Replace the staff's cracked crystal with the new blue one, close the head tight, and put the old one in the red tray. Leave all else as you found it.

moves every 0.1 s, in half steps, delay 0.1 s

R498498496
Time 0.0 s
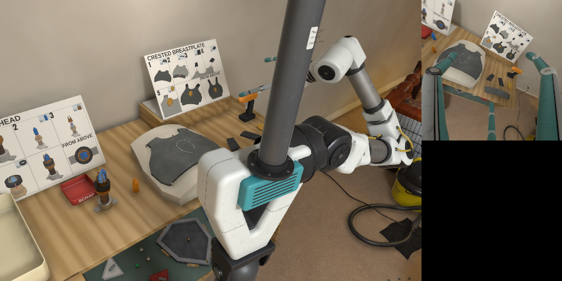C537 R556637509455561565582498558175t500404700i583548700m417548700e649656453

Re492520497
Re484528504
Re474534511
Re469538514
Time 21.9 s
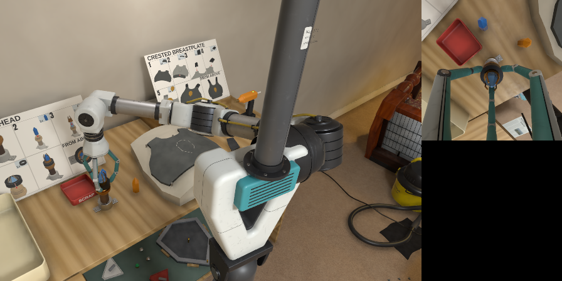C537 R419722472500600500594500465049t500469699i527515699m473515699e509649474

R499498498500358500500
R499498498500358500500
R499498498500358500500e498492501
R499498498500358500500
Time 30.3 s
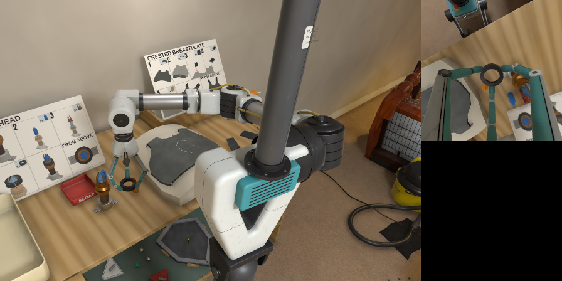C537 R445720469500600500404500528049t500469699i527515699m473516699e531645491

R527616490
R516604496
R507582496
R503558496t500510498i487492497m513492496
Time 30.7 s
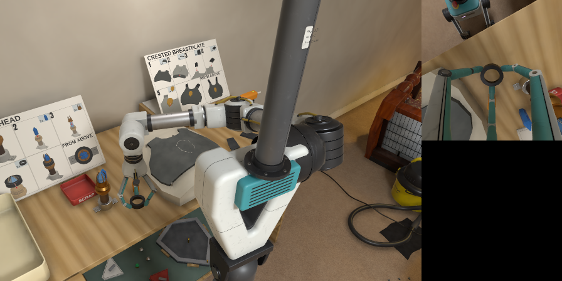C537 R450740468500600500404500529049t500469699i527515699m473516699e536655490

R501532497t500503499i495497499m504497499
Rt500499500i501500500m499500500
Rt500499500i501501500m499501500
Rt500499500i501501500m499501500
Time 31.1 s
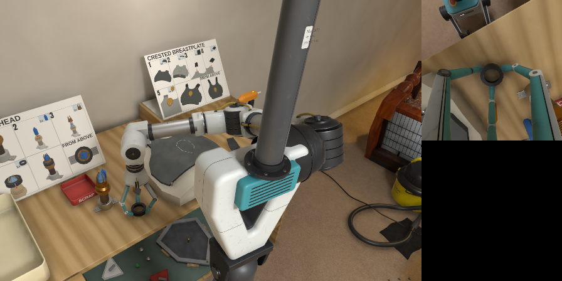C537 R451748467500600500404500528052t500468699i528516700m472516699e536658488

Rt500498500i502501500m498501500
Rt500495500i505503500m496502500
Ri505503500m496502500
Ri504503500
R498482496i501501500
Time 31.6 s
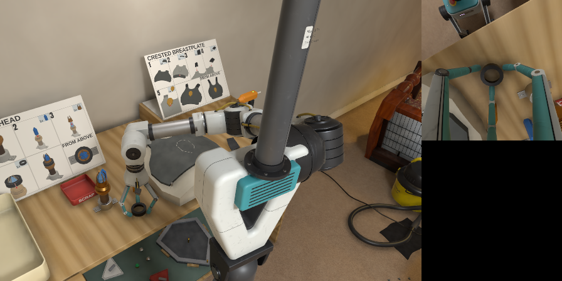C537 R451748468500600500404500529062t500463699i533518699m468519699e536658488

R498450496500502500500
R495414498t500504500i496498500m504497500e501468515
R490384498e496454518
R484366499502502499500t500504500i496498500m504498500e489444517
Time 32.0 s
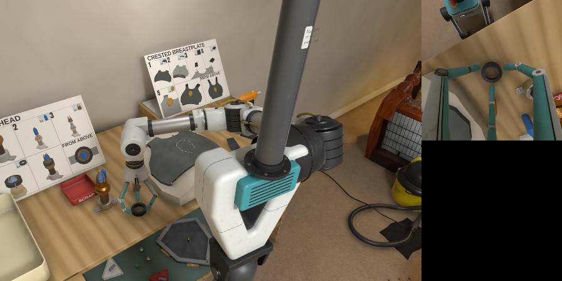C537 R451742467500600500404500529062t500463699i533519700m468519699e536655489

R478360501t500504500i496498500m504498500
R467360502i496498500
R457362505500502500500t500503500i495497499m505497499
R445368507t500501500i498499500m501499500
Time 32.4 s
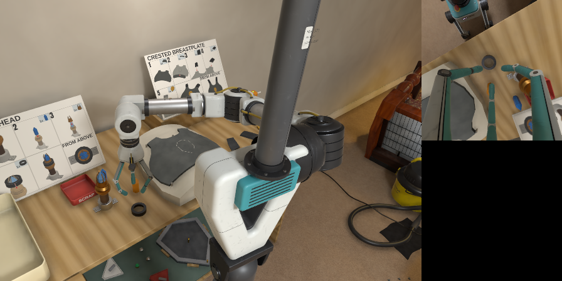C537 R447719468500600500405500530050t500469699i528516700m474515699e533645492

R431376507500502500500t500503500i496498500m503498500
R414400509t500500501i501500501m498501501
R400432512
R400486512500502500500t500499500i502501500
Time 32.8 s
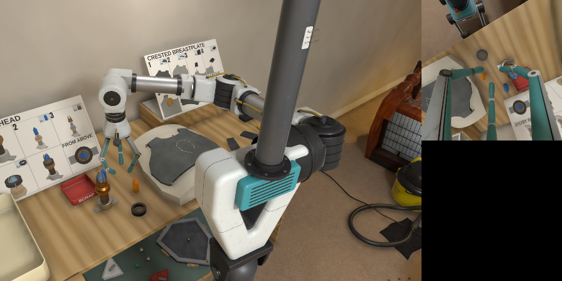C537 R437698470500600500405500531044t500471699i524514700m476514699e523633490

R413544510
R436590507
R462614504503502501500
R480608501
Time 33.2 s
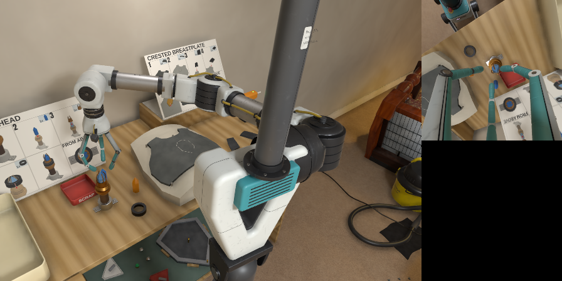C537 R421702472501600499405501532047t500471699i526515700m474515700e510632480

R495590498
R498560496t500505500i495498500m505497500
R501532497
Rt500505500i496497500m505497500
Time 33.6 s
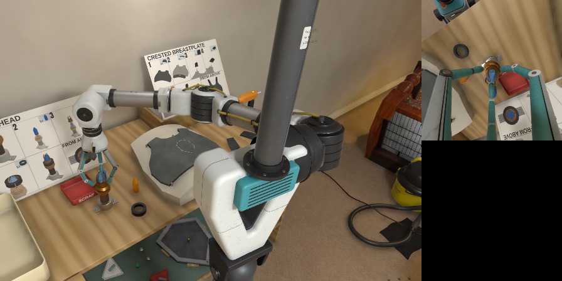C537 R419718472500600500405500533045t500472699i525515700m475514700e508639477

Rt500505500i496497500m505497500
Rt500505500i496497500m505497500
Rt500499500i495498500m501500500
Rt500503499i495498499m505497498
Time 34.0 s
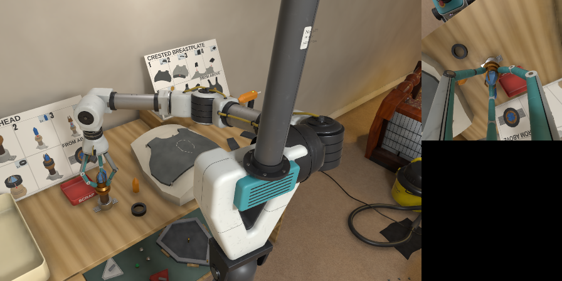C537 R419719472500600500405500533033t500477700i520511700m480512700e508640477

Rt500508497i491495496m511493496
R499496498t500507498i494496497m509495497
R499474498
R501448497
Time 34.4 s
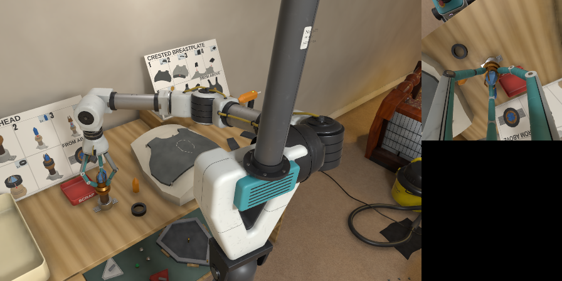C537 R419720472500600500405500533032t500478699i519511699m481511700e508640477

R501424497m508494498
R503416494e505470509
R516420478e510472515
R530440459e519486519
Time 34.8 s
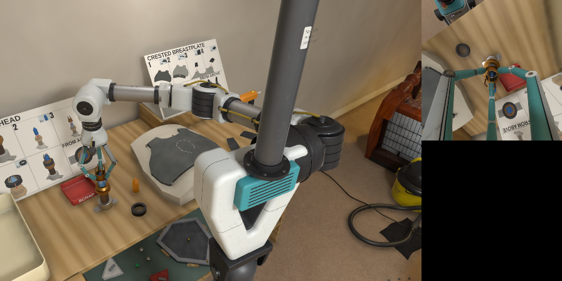C537 R419709472500600500405499533032t500478699i519511699m481511700e509635479

R550478437
R564518423
R566558420499502498500
R560582425
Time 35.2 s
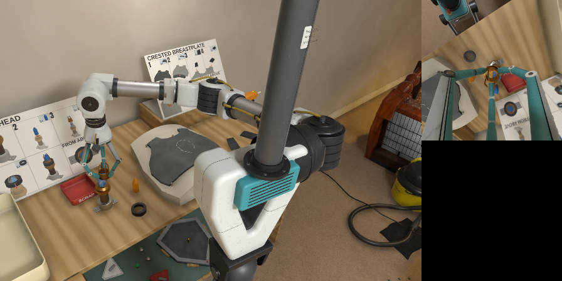C537 R426704464499600501405499533032t500478699i519511699m481511700e514635483

R552600436t500506499i493495498m508494497
R542610446m509494497
R532618458t500507499
R523622467t500507498e518570483
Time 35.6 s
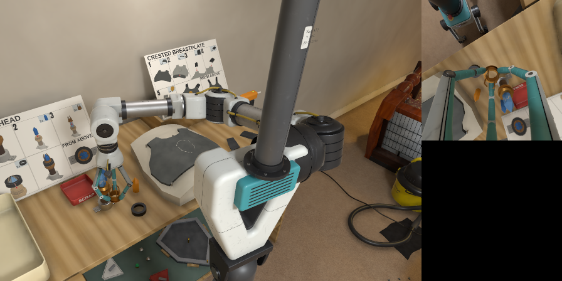C537 R436719453500600500406500533032t500478699i519511699m481511700e519645484

R516616478500502500500
R510604485
R505580493
R502556495t500505499i494496499m507495498
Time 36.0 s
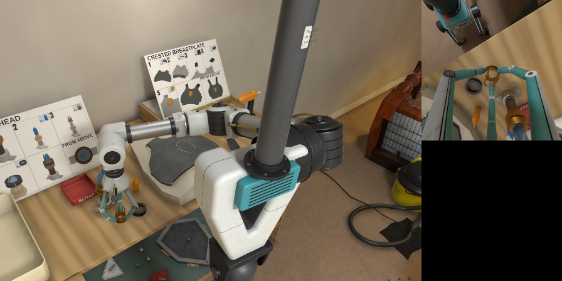C537 R439739449500600500406500534032t500478699i519511699m481511700e521655481

R499530498t500502500i498499500m502498500
R498514496t500499500i501500500m499500500
Rt500499500i501501500m499501500
Rt500498500i502501500m499501500
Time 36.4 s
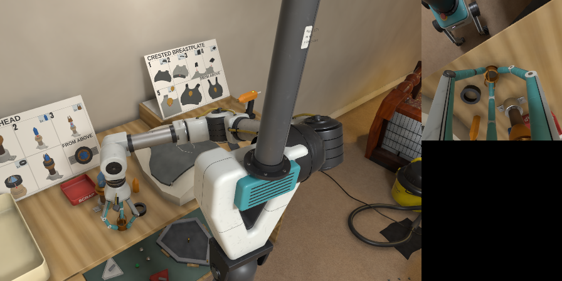C537 R439747449500600500406500534034t500477700i520511700m480511700e521659479

Rt500498500i502501500m498501500
Rt500495500i505503500m495503500
hold
Rt500497500
R501494497
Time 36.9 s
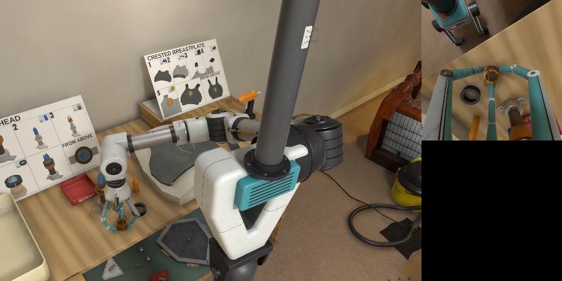C537 R439747449500600500406500534045t500471700i525514700m475515700e521659479

R501472497m500500499
R499444498501500502500t500502500i498499500m503498499
R499408498502500508500t500503499i496498499m505497499
R500382500506500515500t500507498i491495497m510494497e522452538
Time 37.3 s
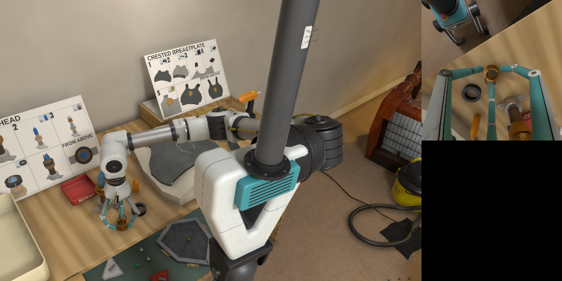C537 R439744449500600500406500534045t500471700i525514700m475514699e522657480

R501364502509500520500t500501500i499500500m501500500e530444543
R498356505509500522500t500503500i496498500m503498500e528440540
R492356511508500523500t500498501i503502502m496502502
R486358516508500523500i502501501
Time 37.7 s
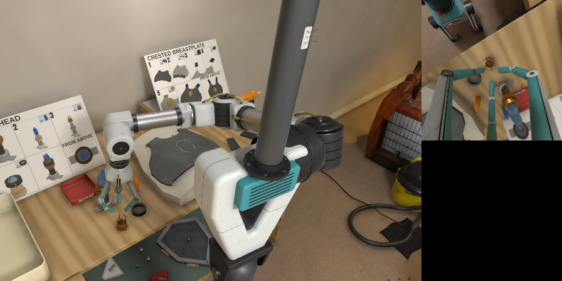C537 R438722450489599504407488534035t500475699i520512699m480511699e526648487

R476364528508502523500
R469372539509502522500
R454404558509502522500
R443442571509500522500
